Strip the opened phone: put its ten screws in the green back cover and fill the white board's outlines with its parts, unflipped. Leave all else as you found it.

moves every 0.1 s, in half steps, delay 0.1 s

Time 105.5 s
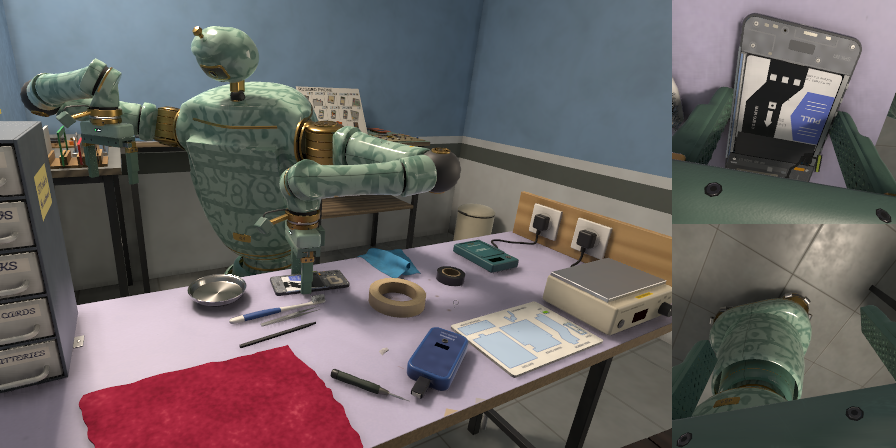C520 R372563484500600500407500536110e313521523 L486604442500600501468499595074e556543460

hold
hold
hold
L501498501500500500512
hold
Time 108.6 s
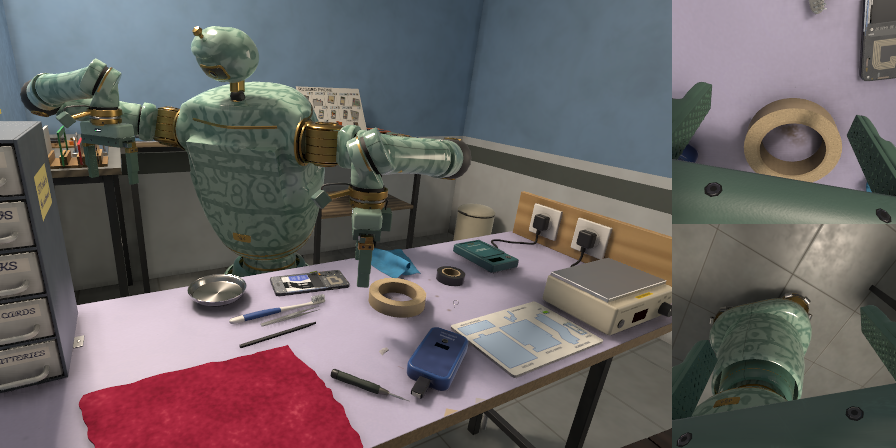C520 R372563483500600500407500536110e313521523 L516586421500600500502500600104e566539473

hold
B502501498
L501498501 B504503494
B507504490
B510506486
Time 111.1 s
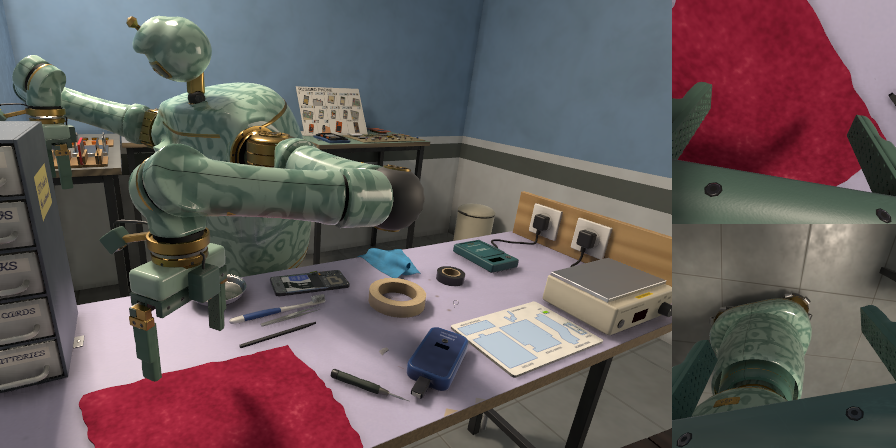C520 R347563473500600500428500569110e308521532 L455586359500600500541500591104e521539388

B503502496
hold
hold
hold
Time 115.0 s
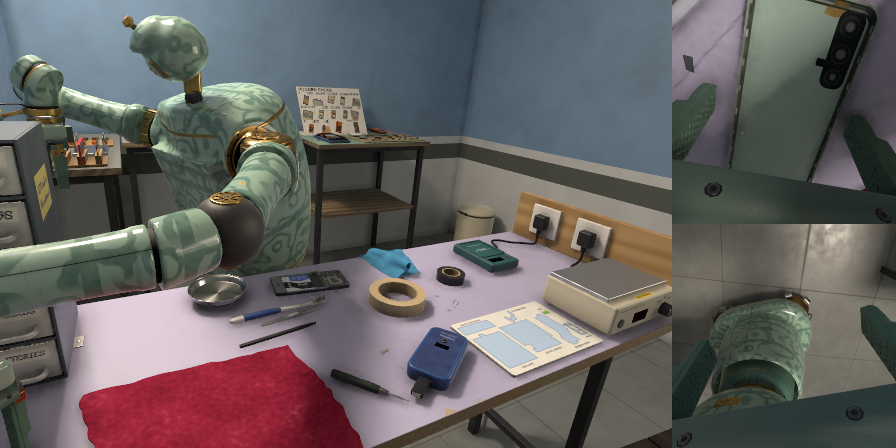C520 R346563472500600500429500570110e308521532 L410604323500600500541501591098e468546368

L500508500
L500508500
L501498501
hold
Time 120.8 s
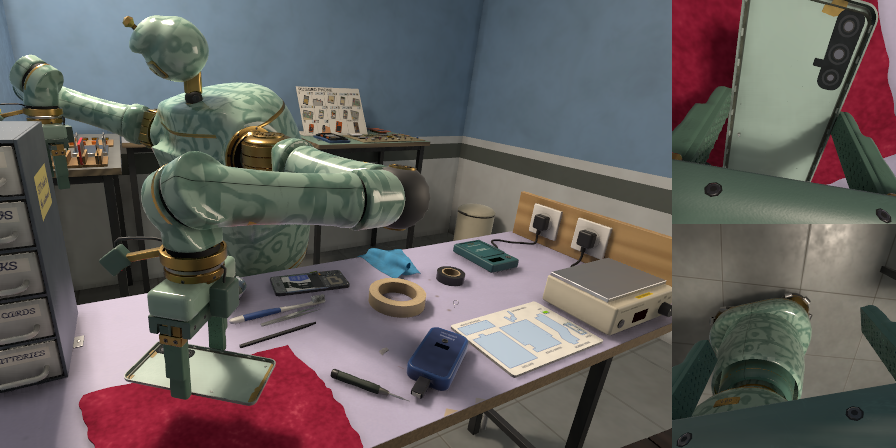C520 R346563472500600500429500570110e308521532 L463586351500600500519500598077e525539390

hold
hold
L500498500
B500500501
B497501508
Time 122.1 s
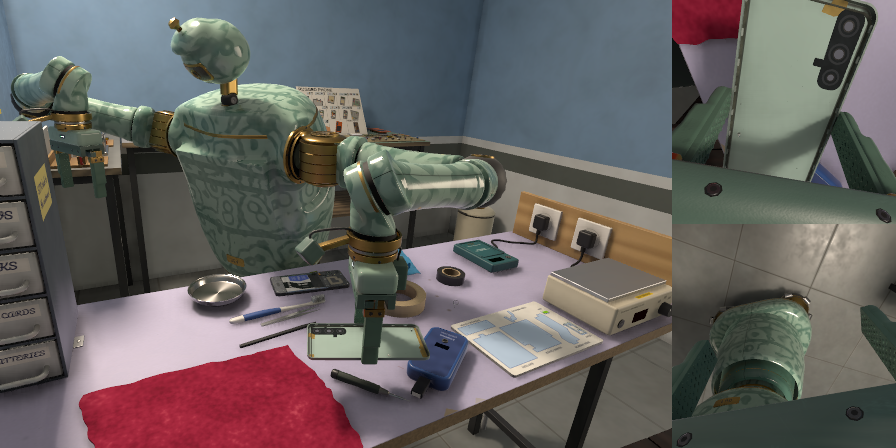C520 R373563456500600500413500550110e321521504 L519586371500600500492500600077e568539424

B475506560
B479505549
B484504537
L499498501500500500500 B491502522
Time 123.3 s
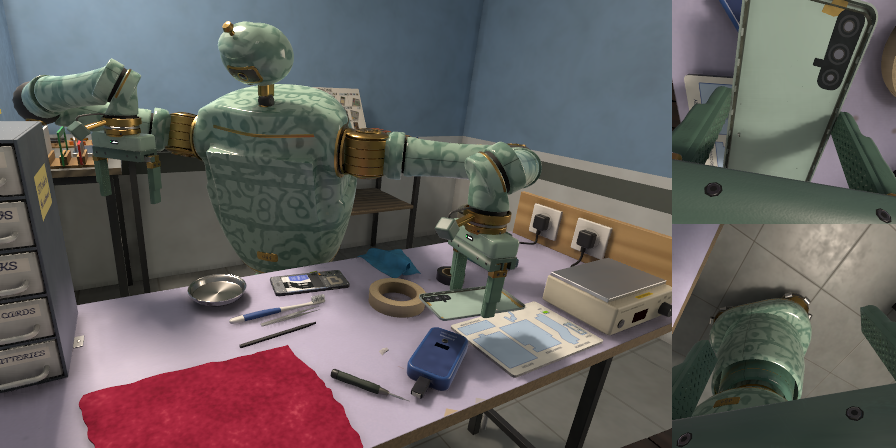C520 R398563448500600500404500530110e337521484 L560586397500600500470500595077e595539460

L556518511500490500500
L563522513500488500500
L566528513499486499500
L565534512499488499500
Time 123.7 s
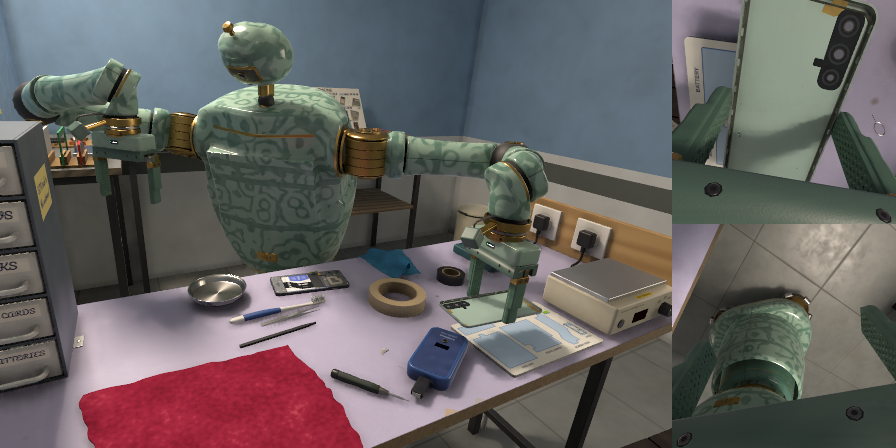C520 R398563448500600500404500530110e337521484 L570590399500600501463499593077e597539467

L552538509500490500500
L536540507500494500500
L522536507
L511526503
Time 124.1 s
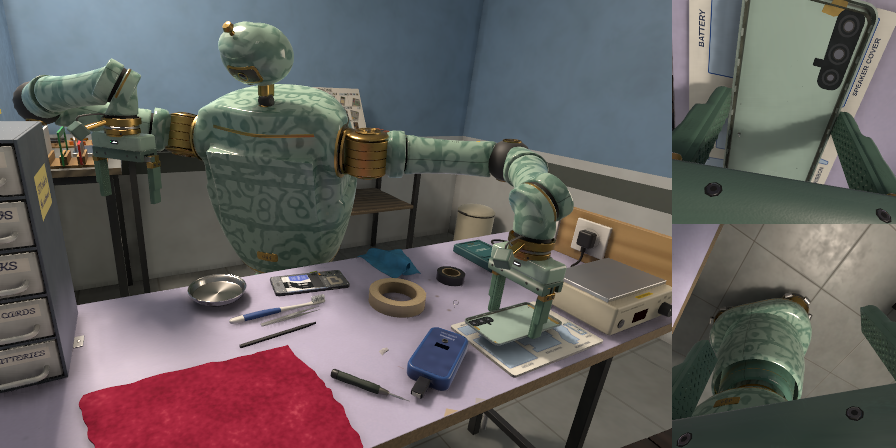C520 R398563448500600500404500530110e337521484 L582599401500600500456500590077e598538472

L504512502
hold
hold
hold
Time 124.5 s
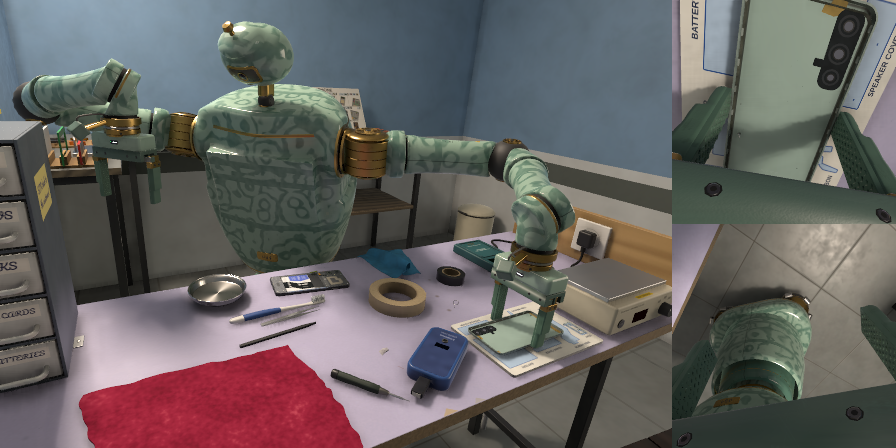C520 R398563449500600500404500530110e337521484 L583602401500600500456500590077e598538472

hold
hold
L500498500
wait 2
L500500500
L500504500
L500506500e500506500
L500508500500498500500e500506500
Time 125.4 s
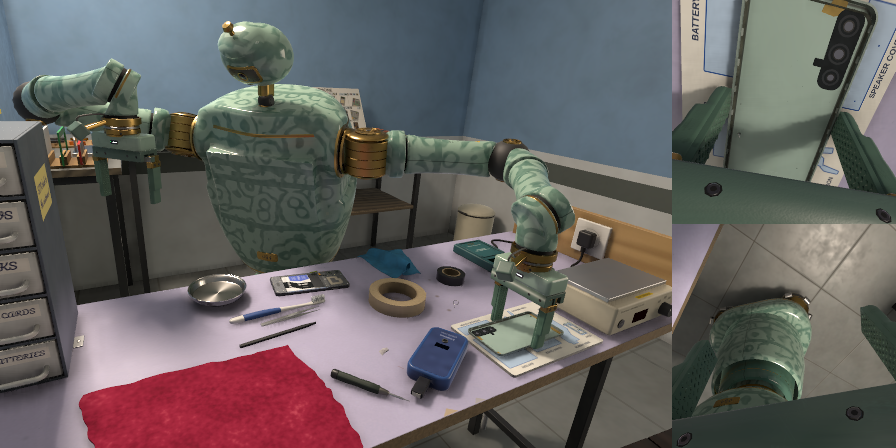C520 R398563449500600500404500530110e337521484 L583603401500600500456500590077e598538472

L499508501e500504500
L500498500500500500500
hold
hold
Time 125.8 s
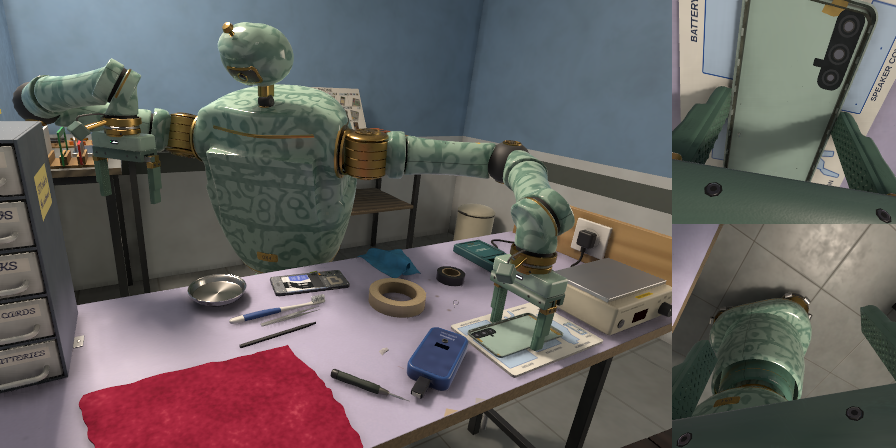C520 R398563449500600500404500530110e337522484 L583603401500600500456500590077e598539472

L500500503
hold
hold
L501498501500500500513
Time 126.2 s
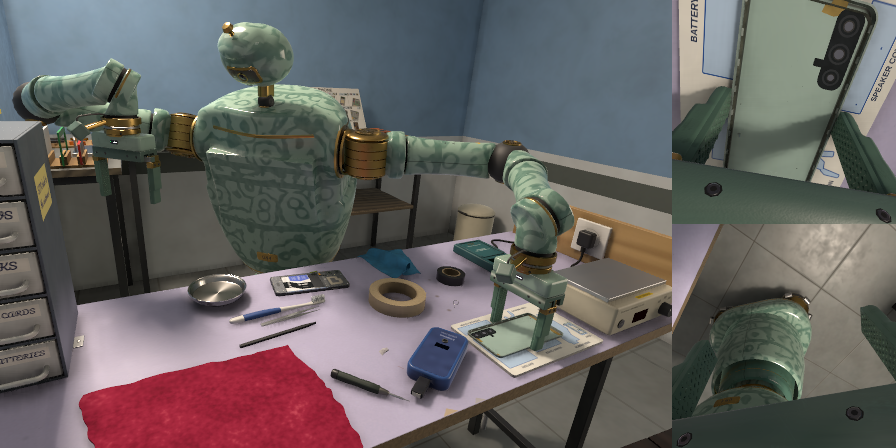C520 R398563449500600500404500530110e337522484 L583603401500600500456500590077e598539472

hold
hold
L499500501
hold
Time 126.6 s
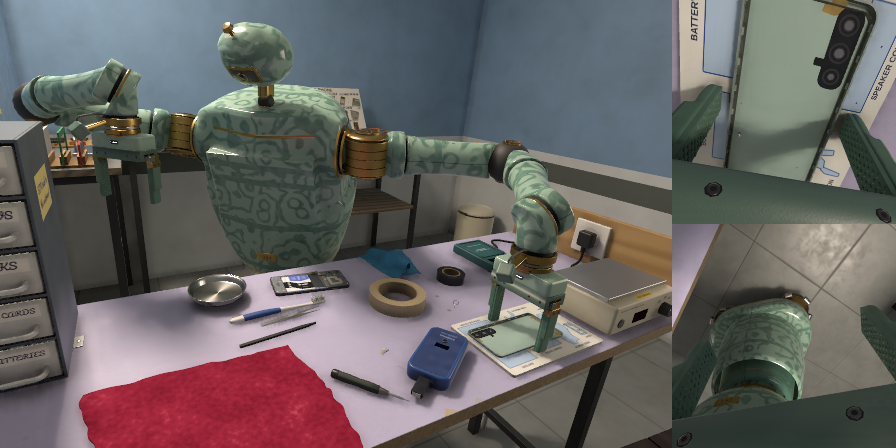C520 R398563449500600500404500530110e337522484 L584603401500600500456500590090e598539472

hold
L500480500
L500458500
L500446503
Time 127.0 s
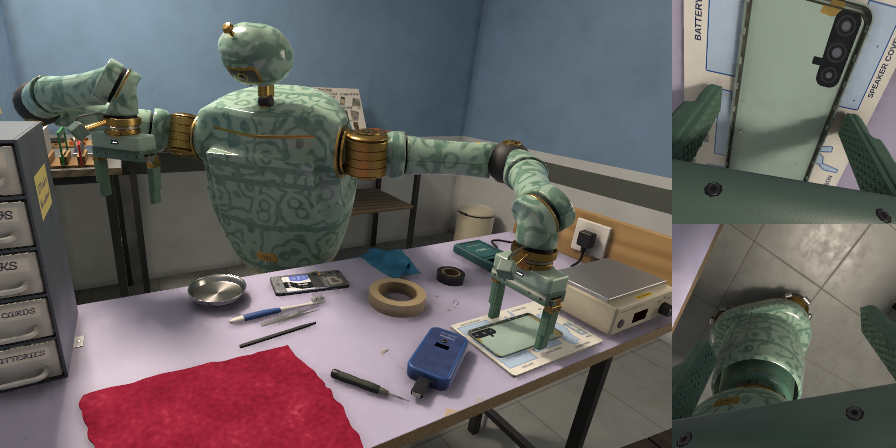C520 R398563448500600500404500530110e337522484 L583601401500600500456500590090e598539472

L500442503
L500452500
L500466500
hold
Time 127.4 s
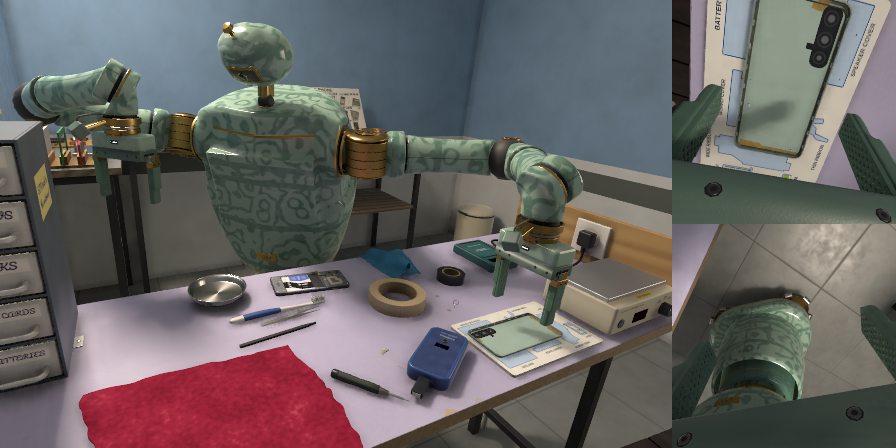C520 R398563449500600500404500530110e337522484 L583590401500600500456500590090e598537473

L501496501
L501498501
hold
L494500500500502500460
L472500490500510500460
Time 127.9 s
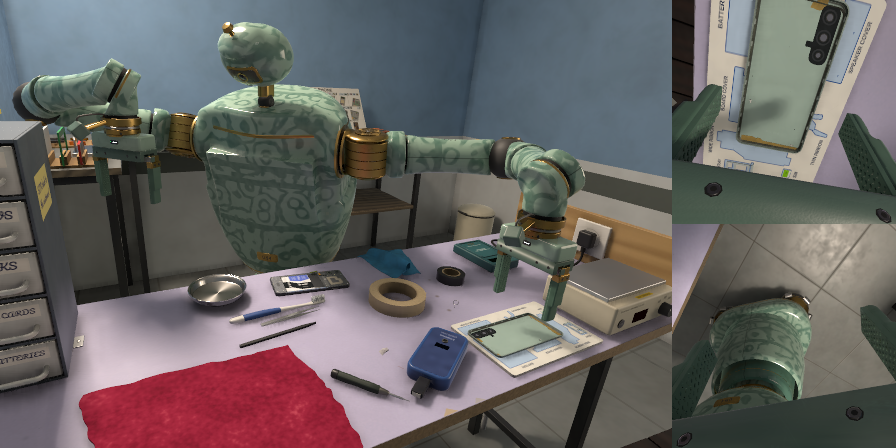C520 R398563449500600500404500530110e337522484 L583588401500600500456500590090e598537472

L446498479500518500460
L421498469500526500476
L407498463500532500500
L401498460500536500500
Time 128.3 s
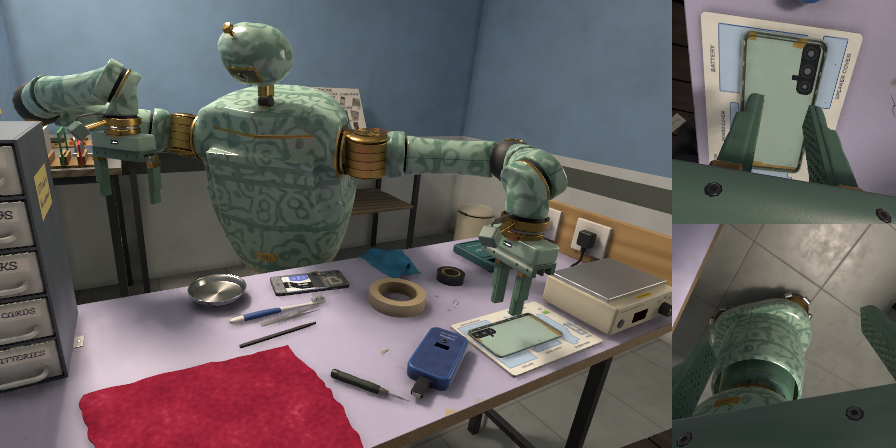C520 R398563449500600500404500530110e337522484 L573588397500600500467500595030e597538466

L401498463500536500500
L401496463500536500500
L401496463500534500500
L400498461499534501500e456506419
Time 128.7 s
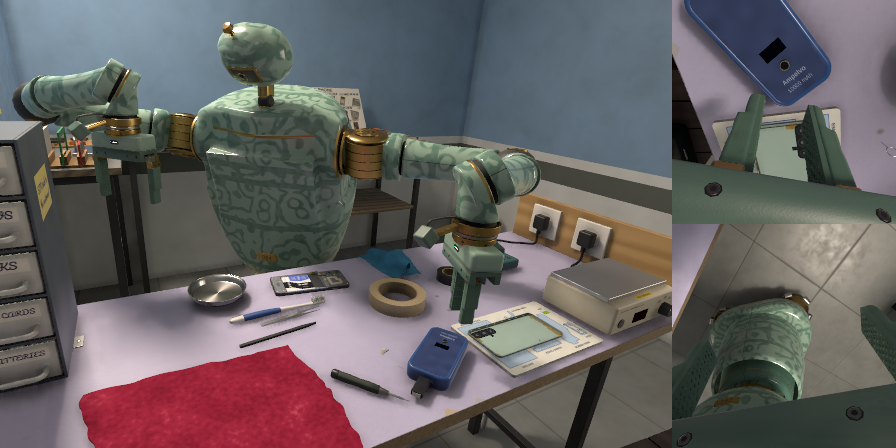C520 R398563448500600500404500530110e337522484 L551588389501600501494499600030e591540449

L400498461499534501500e451500423
L403496461500536500500
L404498463500534500500
L404498463499534501500
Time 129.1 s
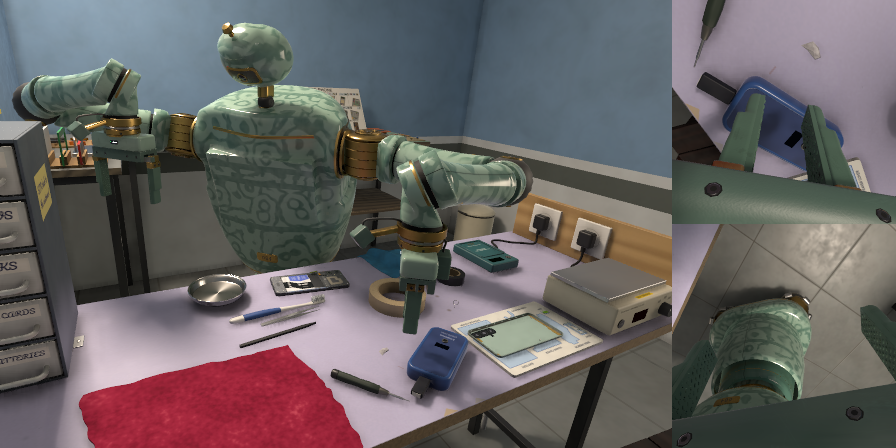C520 R398563448500600500404500530110e337522484 L529588381501600501521499598030e580541431

L408498465499532501500
L426498472499526501500
L448498482499518501500
L476498492
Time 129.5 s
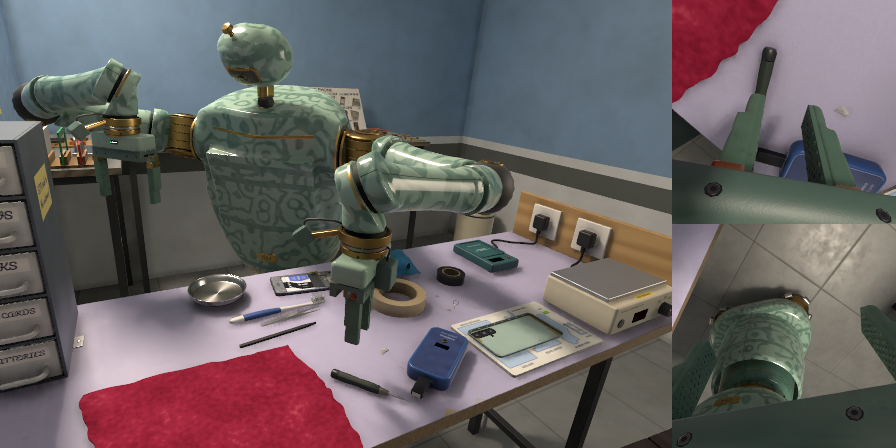C520 R398563448500600500404500530110e337522484 L509588374501600500543499590030e566541419

L494498497500502500500
L500498500
hold
hold
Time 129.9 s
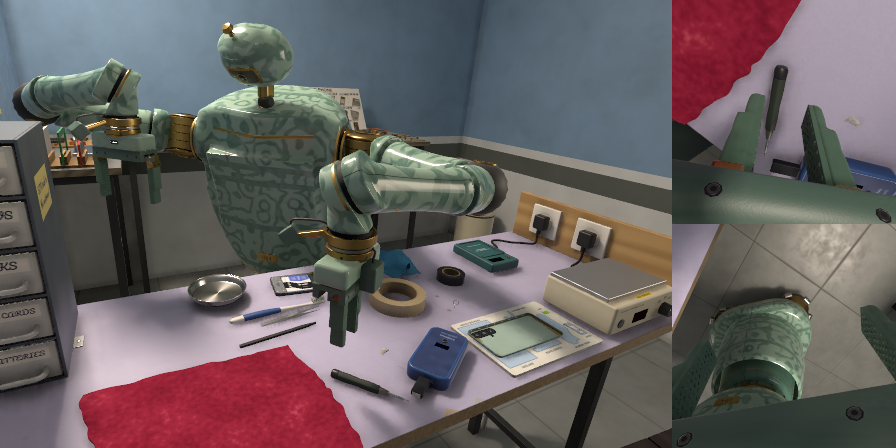C520 R398563448500600500404500530110e337522484 L506588372501600500547499589030e563541417

hold
L503500503
hold
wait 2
L519514491500498500500
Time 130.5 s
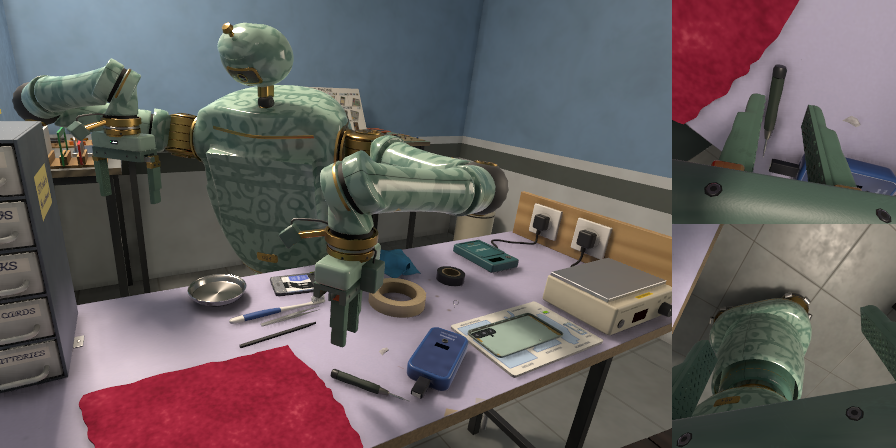C520 R398563448500600500404500530110e337522484 L506588373500600500546499589030e563541417

L538534479500494500500
L548552473500492500500
L548560473499492501500
L532554482
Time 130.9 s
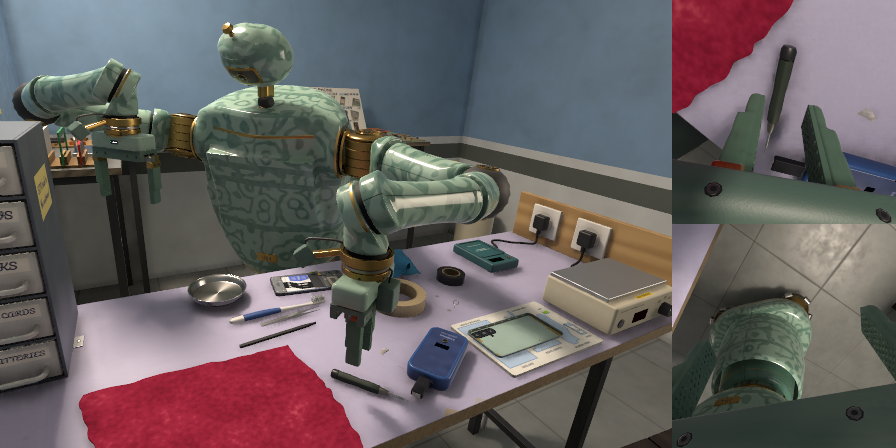C520 R398563448500600500404500530110e337522484 L513595368500600501543499590030e565544418

L515540492499498499500
L504520499
L501506501
hold
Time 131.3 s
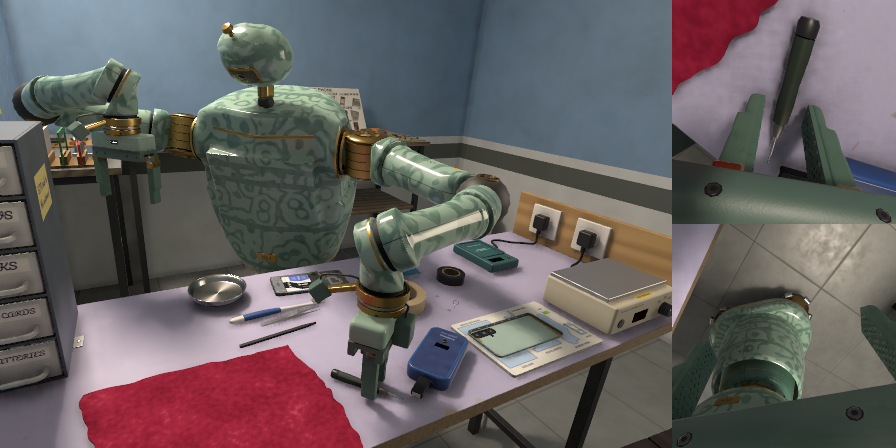C520 R398563448500600500404500530110e337522484 L517604366500600500541500591030e566548419

hold
hold
L499502501
L500504500
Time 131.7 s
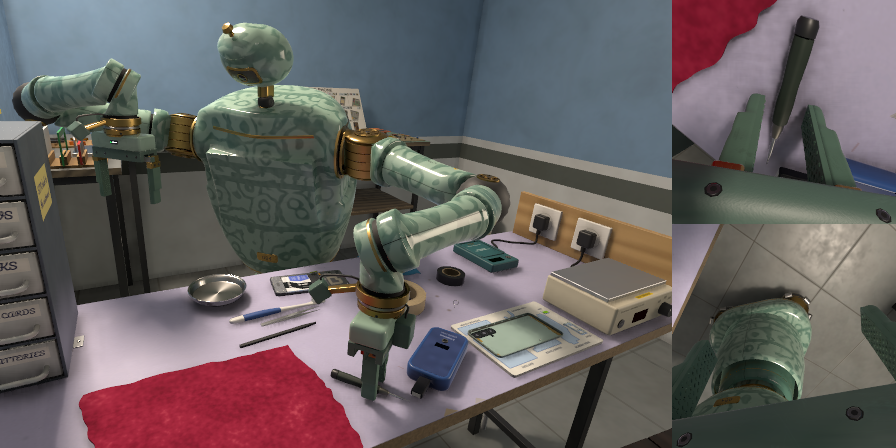C520 R398563448500600500404500530110e337522484 L517604366500600500541500591030e566548419

L500506500
L501506501
L500506503
L500498500
hold
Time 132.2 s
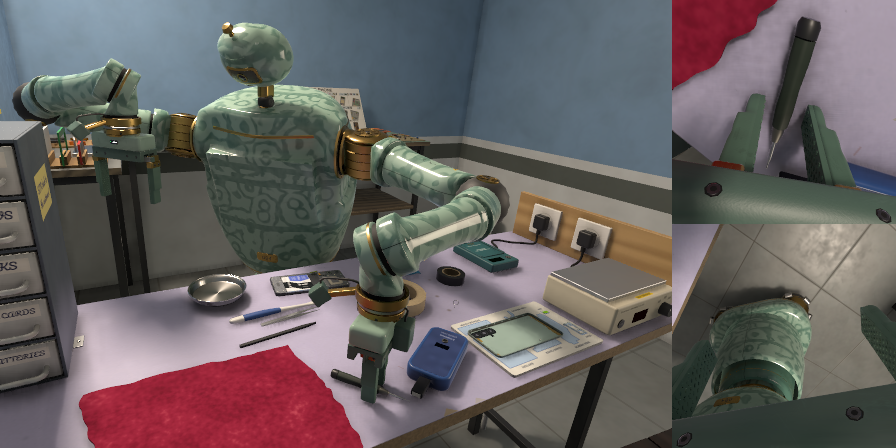C520 R398563449500600500404500530110e337522484 L517605366500600500541500591029e566548419

hold
L500498503
hold
hold
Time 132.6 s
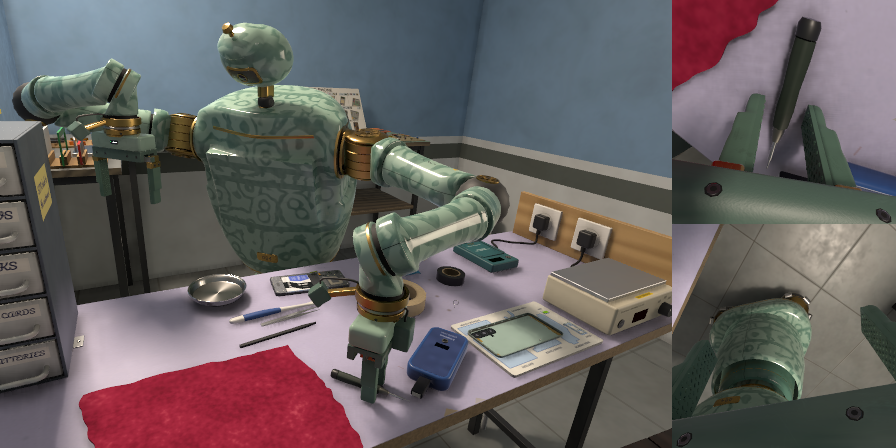C520 R398563449500600500404500530110e337522484 L517605366500600500541500591030e566548419

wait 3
L500498500500500500497
hold
L501498501500500500497
hold
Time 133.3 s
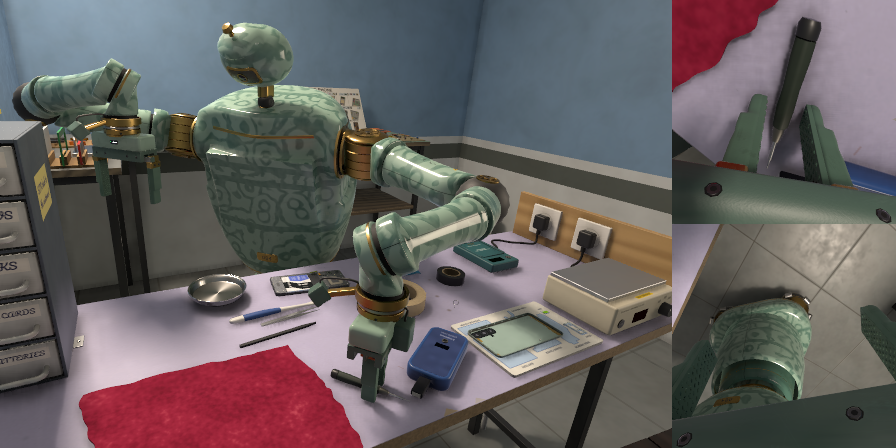C520 R398563448500600500404500530110e337522484 L517605366500600500541500591024e566548419

L500498503500500500497
L499500501
L500500500500500500497
hold
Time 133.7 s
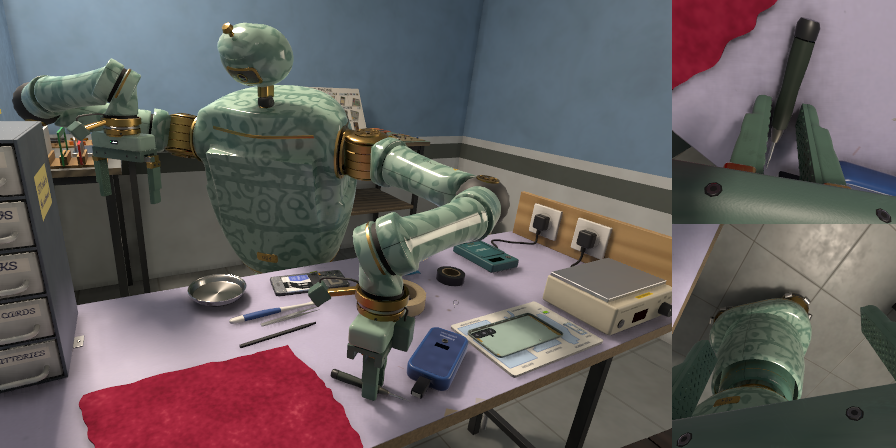C520 R398563448500600500404500530110e337522484 L517605366501600500541500591018e566548419

L501498501499500501497
hold
L500498500500500500497
hold
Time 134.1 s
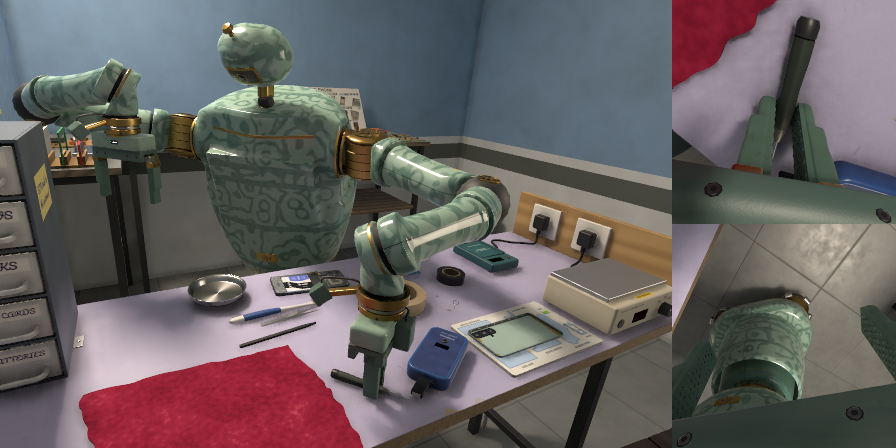C520 R398563449500600500404500530110e337522484 L517605366500600500541500591013e567548420

L499498501500500500497
hold
hold
hold
L501472501
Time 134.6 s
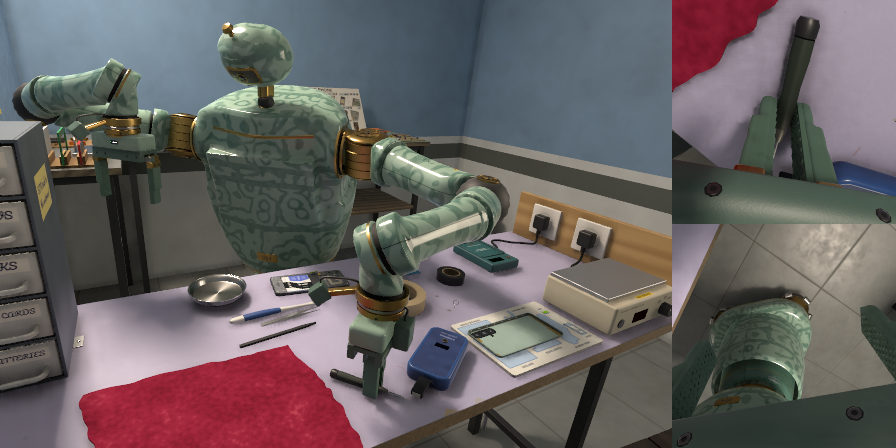C520 R398563448500600500404500530110e337522484 L517605366500600500541500591013e566548419

L500444503
L490424509
L475418520501500501500
L450436534503500506500
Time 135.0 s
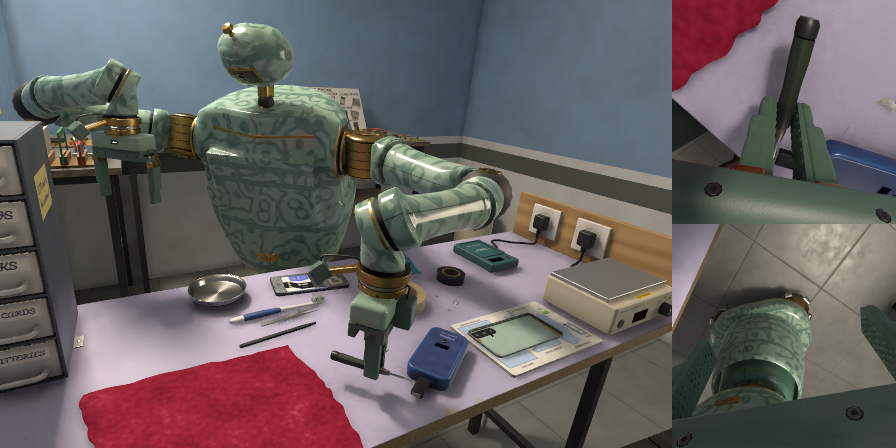C520 R398563448500600500404500530110e337522484 L516595367500600500541500591013e567544419

L430460548504500507500
L421476553503500506500
L417482554503500506500
L417484557504500507500
